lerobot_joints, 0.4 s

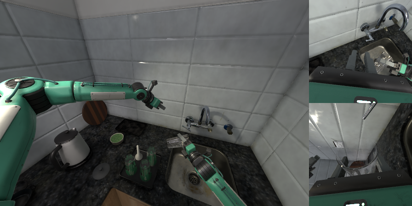R joints 14 27 -33 112 -3 -23 108, 642 -101 169, 88 47 -4, 9 -26 -96, 68. L joints 112 32 -109 96 94 -35 19, 708 30 366, 49 -55 -68, -74 -67 0, 21. Torso joints 737. Base. Camera 146 11 696, 87 10 -47, 12 -99 0
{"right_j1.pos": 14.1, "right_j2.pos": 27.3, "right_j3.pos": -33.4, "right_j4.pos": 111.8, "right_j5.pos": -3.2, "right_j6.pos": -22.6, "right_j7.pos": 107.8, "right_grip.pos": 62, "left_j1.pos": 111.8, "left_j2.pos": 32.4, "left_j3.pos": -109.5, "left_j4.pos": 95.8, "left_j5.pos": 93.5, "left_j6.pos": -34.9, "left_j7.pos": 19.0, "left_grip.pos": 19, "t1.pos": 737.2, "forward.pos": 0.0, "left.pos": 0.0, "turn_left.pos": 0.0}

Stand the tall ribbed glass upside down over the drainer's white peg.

{"right_j1.pos": 1.6, "right_j2.pos": 22.1, "right_j3.pos": -20.1, "right_j4.pos": 116.6, "right_j5.pos": 2.1, "right_j6.pos": -13.9, "right_j7.pos": 119.1, "right_grip.pos": 47, "left_j1.pos": 96.3, "left_j2.pos": 33.1, "left_j3.pos": -99.0, "left_j4.pos": 99.0, "left_j5.pos": 109.1, "left_j6.pos": -30.5, "left_j7.pos": -14.7, "left_grip.pos": 82, "t1.pos": 737.1, "forward.pos": 0.1, "left.pos": 0.0, "turn_left.pos": 0.0}
